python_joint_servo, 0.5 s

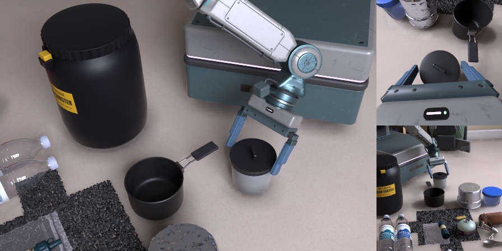R joints 38 111 35 110 12 -79 139, 452 4 93, 55 -28 -78, -45 -89 0, 110. Torso joints 112. Camera 1109 100 833, -67 -24 -70, -30 95 -5
arm.servo_j([0.671, 1.929, 0.615, 1.917, 0.202, -1.387, 2.423])
arm.gripper.move(0.110)
torso.move(0.112)

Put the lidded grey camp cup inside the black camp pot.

arm.servo_j([0.649, 1.919, 0.601, 1.906, 0.211, -1.373, 2.449])
arm.gripper.move(0.070)
